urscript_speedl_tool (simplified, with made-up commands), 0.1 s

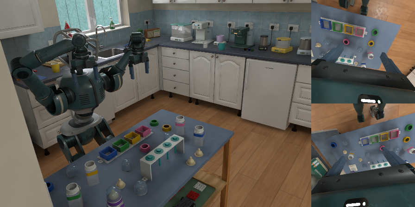R -373 430 1225, 0 100 0, 66 0 75, 110. L -119 475 1428, 0 100 0, 66 0 75, 110. Base. Camera 867, -2 42 91, 100 6 0

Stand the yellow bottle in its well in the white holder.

right: speedl(in_tool([0.000, 0.000, 0.000, 0.00, 0.00, 0.00]), a=5)
right: rq_move(0)
left: speedl(in_tool([0.000, 0.000, 0.000, 0.00, 0.00, 0.00]), a=5)
left: rq_move(0)
set_base([0.115, -0.006, 0.01])
